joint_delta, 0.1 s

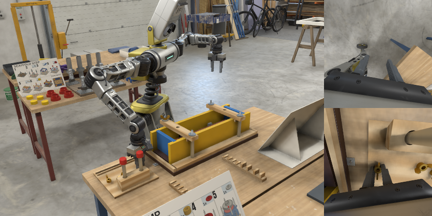R joints 71 107 -112 104 -95 49 8, 202 -540 823, 0 0 -100, -17 -99 0, 19. L joints 85 102 -78 130 -85 95 110, 269 399 1031, 0 0 -100, 99 -15 0, 50. Torso joints 452. Base. Camera 857 -1526 1604, -43 81 -39, 89 45 -5

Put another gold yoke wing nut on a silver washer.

R501518523515502525496481 L500501500500500500499500 B500500500
